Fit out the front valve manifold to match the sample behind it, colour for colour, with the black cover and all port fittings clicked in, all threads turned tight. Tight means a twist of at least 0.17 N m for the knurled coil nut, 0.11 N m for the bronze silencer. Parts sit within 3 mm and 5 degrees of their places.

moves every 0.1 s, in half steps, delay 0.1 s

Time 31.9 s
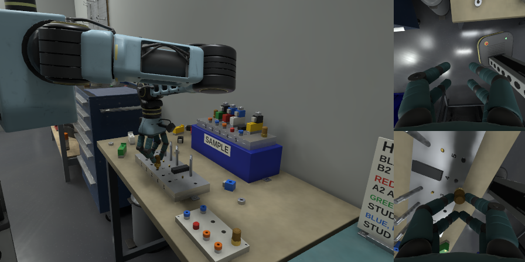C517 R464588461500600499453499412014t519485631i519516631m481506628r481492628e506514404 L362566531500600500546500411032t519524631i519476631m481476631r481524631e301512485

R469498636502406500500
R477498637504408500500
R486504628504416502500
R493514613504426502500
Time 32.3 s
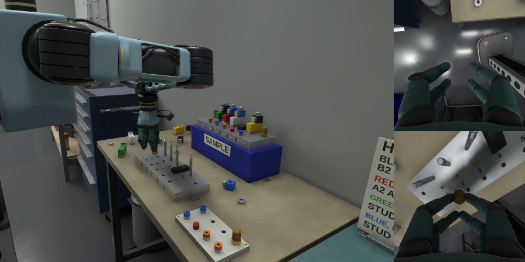C517 R459588484501600499505499400014t519485631i519516631m481506628r481492628e494516422 L362566531500600500546500411032t519524631i519476631m481476631r481524631e301512485

R500520586504444502500
R504524560504462500500
R505516532504480500500
hold
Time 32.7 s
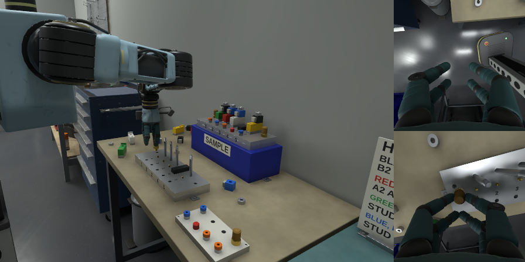C517 R458592499500600499536499407014t519485631i519516631m481506628r481492628e484518430 L362566531500600500546500411032t519524631i519476631m481476631r481524631e301512485

R502502502
hold
hold
hold
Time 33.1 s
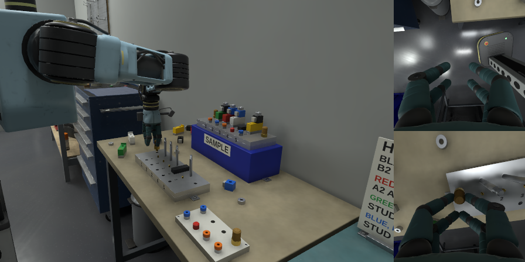C517 R458593500500600500538500407014t519485631i519516631m481506628r481492628e484519430 L362566531500600500546500411032t519524631i519476631m481476631r481524631e301512485

hold
hold
R502498498
hold
hold
R502500496
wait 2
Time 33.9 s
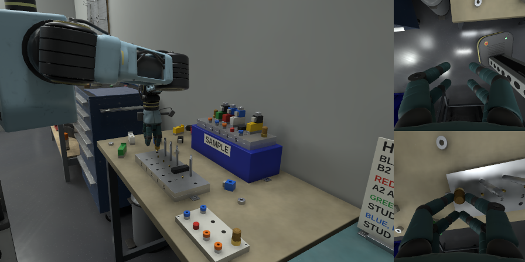C517 R459593500500600500538500407014t519485631i519516631m481506628r481492628e484519430 L362566531500600500546500411032t519524631i519476631m481476631r481524631e301512485

R500502498500504498500
R498504498498508498500
R498506498
R498506496
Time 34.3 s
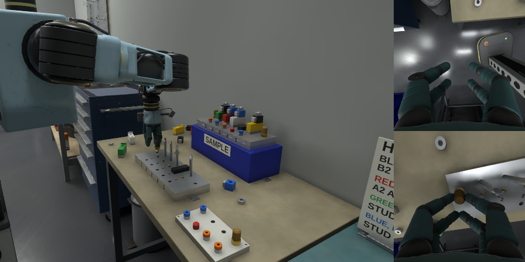C517 R459593500500600500536500407014t519485631i519516631m481506628r481492628e484519430 L362566531500600500546500411032t519524631i519476631m481476631r481524631e301512485

R498506496
R500506496
hold
hold
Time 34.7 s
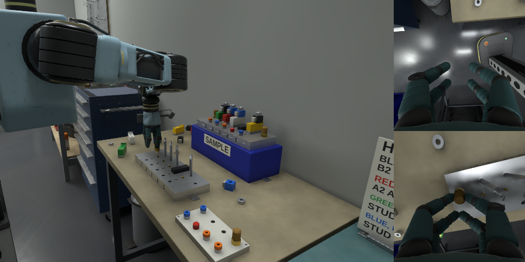C517 R458595500501600499534499406014t519485631i519516631m481506628r481492628e483520430 L362566531500600500546500411032t519524631i519476631m481476631r481524631e301512485

R500500498
hold
hold
hold
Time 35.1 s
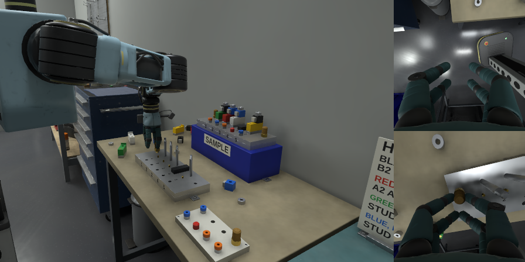C517 R458595500501600499534499406014t519485631i519516631m481506628r481492628e483520430 L362566531500600500546500411032t519524631i519476631m481476631r481524631e301512485

R500502496t500509496i500484493m500495497r500506497
R500504498500508500500t500510497i500483493m500494497
R498504504500550500500r500506497
R499500512502598500500i500483493
R502502518502634500500
